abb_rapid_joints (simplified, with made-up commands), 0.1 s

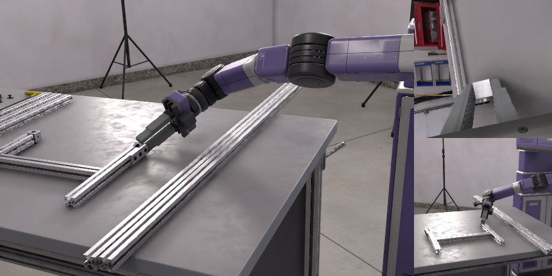R joints 89 88 122 39 131 85 -35, 342 -786 29, 79 -45 -41, -47 -1 -88, 25. Torso joints 357. Camera 1410 -116 514, -85 -40 -36, -41 91 -4
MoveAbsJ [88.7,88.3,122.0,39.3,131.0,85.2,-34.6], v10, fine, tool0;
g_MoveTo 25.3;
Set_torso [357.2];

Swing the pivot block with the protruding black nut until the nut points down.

MoveAbsJ [92.2,85.9,124.5,33.7,132.9,85.7,-32.3], v300, fine, tool0;
g_MoveTo 40.3;
